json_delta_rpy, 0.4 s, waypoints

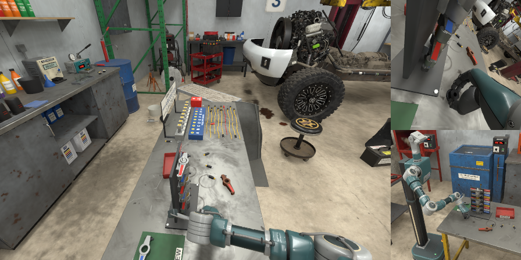R 502 -42 819, 0 0 -100, 92 -39 0, 22, tips 15 28 124, 24 65 125, 6 65 125, -10 40 64, -21 39 58. Base. Camera 143 -3 1509, 84 0 -55, 0 -100 0

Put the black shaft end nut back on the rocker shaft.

{"arm": {"position": {"x": 1.1, "y": 0.4, "z": 26.1}, "rotation": {"roll": 0.0, "pitch": 0.0, "yaw": 0.8}, "grip": 0.07, "thumb": {"thumb_x": 0.8, "thumb_y": 14.9, "thumb_z": -4.1}, "index": {"index_x": -1.0, "index_y": -8.0, "index_z": -2.0}, "middle": {"middle_x": 0.0, "middle_y": -7.4, "middle_z": -2.7}, "ring": {"ring_x": 0.0, "ring_y": -0.1, "ring_z": -4.3}, "little": {"little_x": 0.7, "little_y": 0.0, "little_z": -2.9}}}
